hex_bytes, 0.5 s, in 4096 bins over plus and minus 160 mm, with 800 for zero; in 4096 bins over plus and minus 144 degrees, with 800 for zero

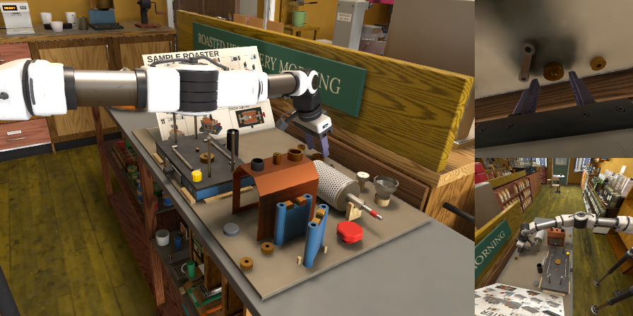R 244 443 931, 33 93 19, -50 0 87, 50. Base. Camera 494, 1 46 89, 100 -2 0

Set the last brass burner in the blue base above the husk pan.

83E8078EE7FD7FC8018AA800800800
